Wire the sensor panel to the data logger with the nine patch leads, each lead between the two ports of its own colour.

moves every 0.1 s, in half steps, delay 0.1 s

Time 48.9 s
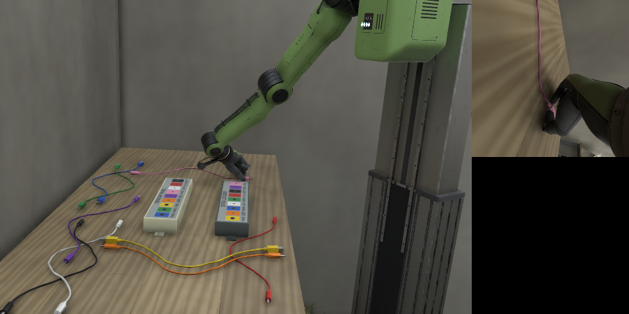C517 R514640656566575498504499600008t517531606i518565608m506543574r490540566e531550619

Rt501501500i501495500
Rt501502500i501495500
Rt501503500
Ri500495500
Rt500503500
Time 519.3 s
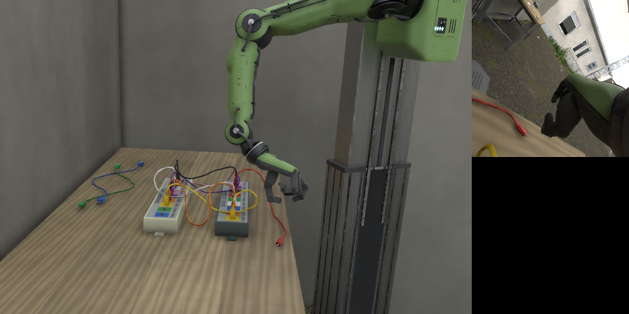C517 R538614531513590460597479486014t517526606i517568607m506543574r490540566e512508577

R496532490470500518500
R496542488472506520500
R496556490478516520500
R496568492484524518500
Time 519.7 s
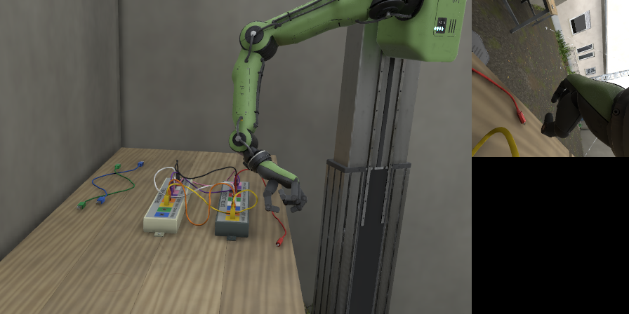C517 R536620528502580441599490490014t517526606i517568607m506543574r490540566e517517585

R498564496492524512500
R500554498498522508500
R500540498500518504500
R502530498502514502500
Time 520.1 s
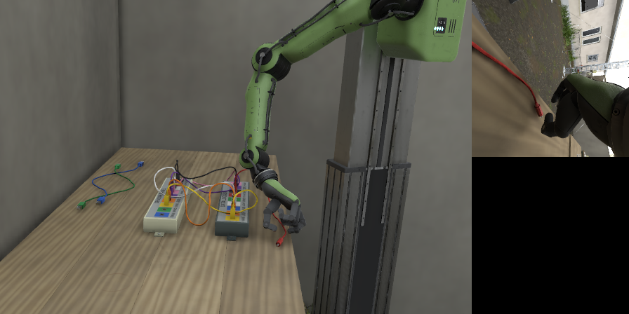C517 R535633527483575436596499473014t517526606i517568607m506543574r490540566e527531592

R502522500500508502500
R500516502498506502500
R500514500
R500512500498504500500
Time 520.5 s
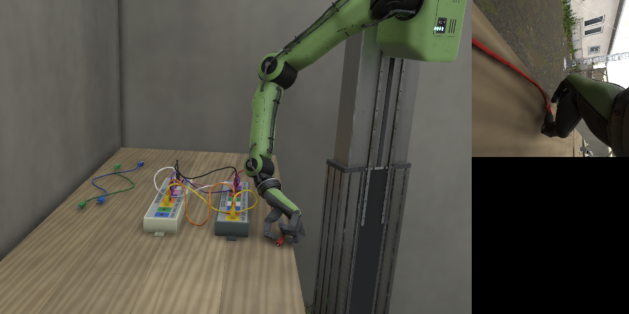C517 R535639527478575437594500466014t517526606i517568607m506543574r490540566e531536592

hold
hold
Ri500500501
hold
Rt501504500i500497501
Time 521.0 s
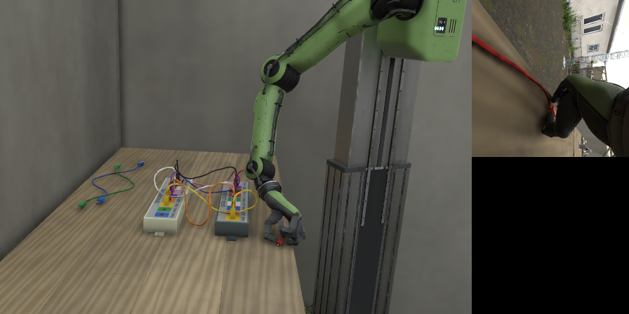C517 R535640526477574437594499465014t516527606i517567607m506543574r490540566e533538592

Ri500496501
hold
Rt501503501i501496501
R496504502i501495500
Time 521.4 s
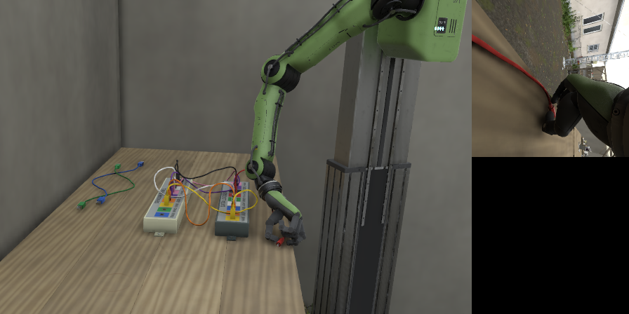C517 R536640526477574437594499465009t517530606i517565607m506543574r490540566e533538592

hold
Rt501502500i501495500
Rt501502500
Rt501503500i500496500
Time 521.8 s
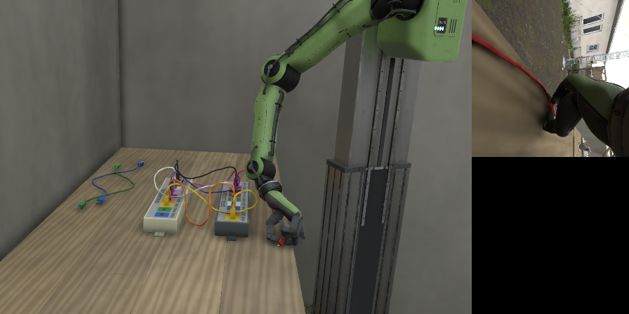C517 R536640526477574437594499465005t517532606i518562607m506543574r490540566e533538592

Ri500496500
Rt501503501i500496501
Rt501500501
Rt501500499i500499499r500500499
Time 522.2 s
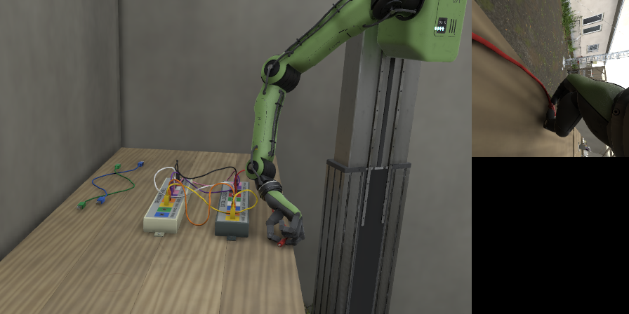C517 R536640526477574437594499465003t516534606i518561608m506543574r490540566e533538592

Rt502503498i501496498m500500497r500500497
Rt502506497i501494497
Rm500500497r500500497
Ri501494498m500500497r500500497
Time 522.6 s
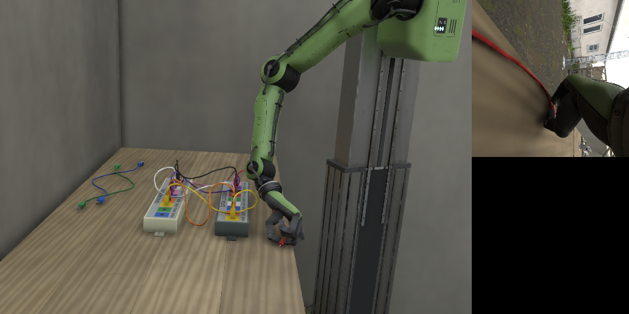C517 R535640526477574437594499465002t517535605i518560606m507543572r490540564e533538592

Rm500500497r500500497
Rt502506497m500500497r500500497
hold
Ri501493498m500500497r500501497
R496502504t502508496i502492497m500500497
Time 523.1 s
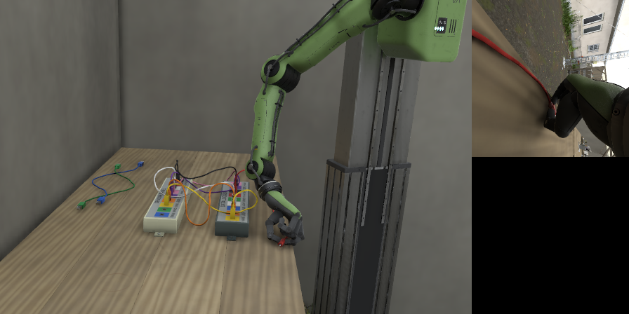C517 R535640526477574437594499465001t517535605i518560606m507544568r490540559e533538592

R494492504500496502500t503514493i503486494
R492478504498490500500t503517490i503484491m500501498r500501499
R494466502498484500500t503518490i501484491m500501498
R494456502496480500500t503516491i498485491r500501499
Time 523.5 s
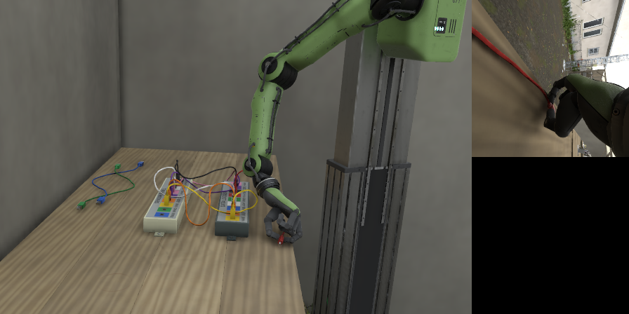C517 R534637527480574435595499469001t517536606i522559607m507544564r490542557e531536592

R492442502498474500500t503512494i501488494m500501498r500501498
R492432502498466500500t502509495i502492496
R490424502500458500500t501509495r500501499
R488422502502454500500t501511494i500490495
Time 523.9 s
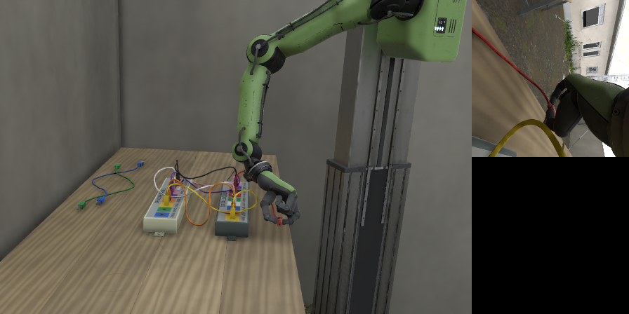C517 R533624527495573432600499491002t518535606i520559608m507545562r490543555e522524589

R488424498504452498500t502513493i501489494
R492430498504454494500t502515491i502487492
R498440498498468484500t502516490i503485491
R502452500494482478500t502518488i503484489
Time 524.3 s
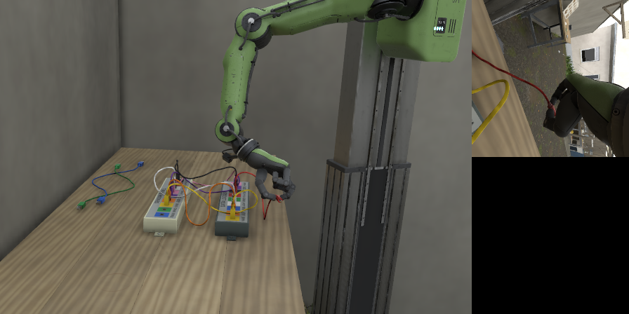C517 R532609527520574436597496526002t518535607i518559608m507545562r490543555e512507575

R502462502496488482500t503519488i504483489
R500470500498488490500t502517489i503485490
R500484498500492496500t501513492i502488493
Rt501509495i501492496
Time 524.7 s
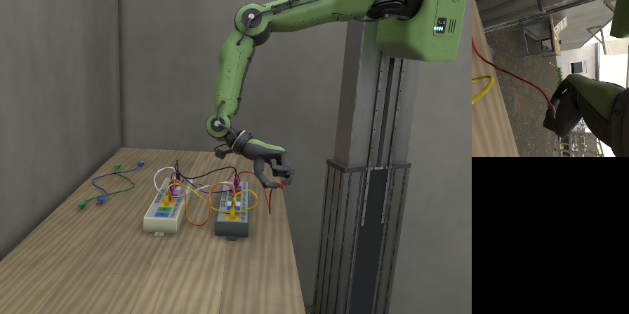C517 R533601527535569437592486535002t518535607i519559608m507545562r490543555e511504571

hold
hold
R500498502
hold
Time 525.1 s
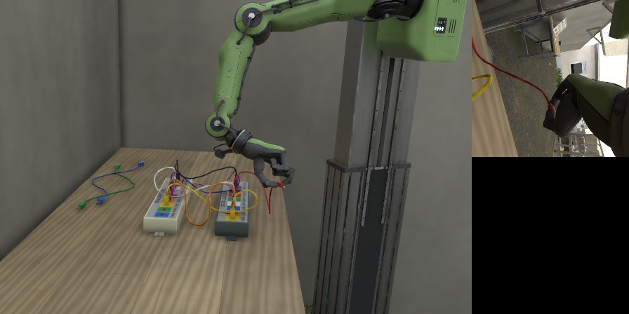C517 R533601527535570437592485536002t518535607i518559608m507545562r490543555e511504570

hold
B497500496
B488500485
B476501470
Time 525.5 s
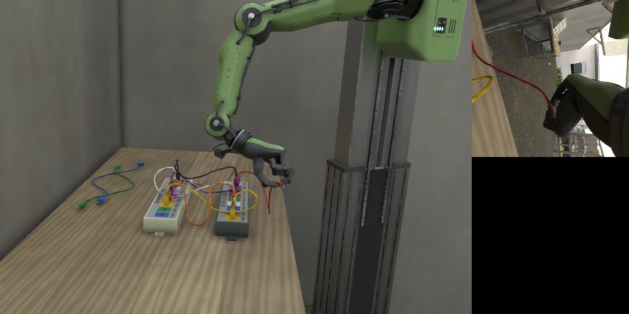C517 R532601528535570437592485535002t518535607i518559608m507545562r490543555e511504571

R496500510 B464501454
B455502443
B448503435
B444504429
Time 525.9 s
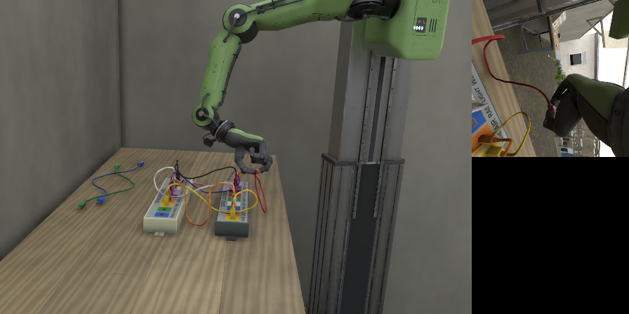C517 R517601558525570433597485521002t518535607i518559608m507545562r490543555e503504598

B442504427
R502498500 B443504429
B445504433
B451503440
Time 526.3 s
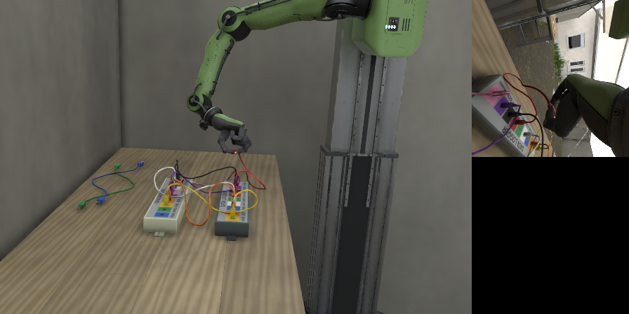C517 R503601607510569429599485500002t518535607i518559608m507545562r490543555e498504649

B459503451
R504500494 B469502463
R504500490 B480501478
B492501492
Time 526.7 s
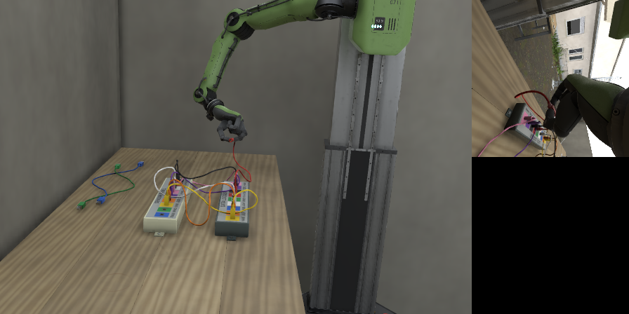C517 R500601641500569428598485486002t518535607i518559608m507545562r490543555e502504687

R500500490
hold
hold
hold
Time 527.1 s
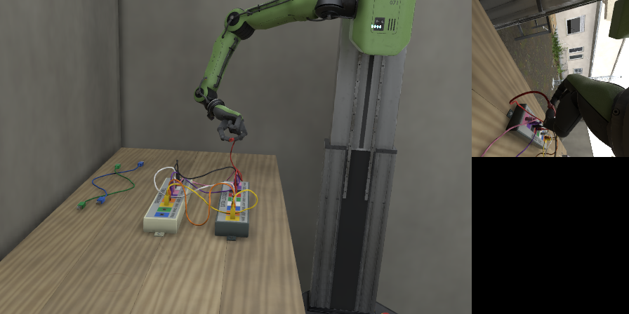C517 R500601641500570428598485486002t518535607i518559608m507545562r490543555e502504690

hold
B500500500
hold
R498500494502502498500
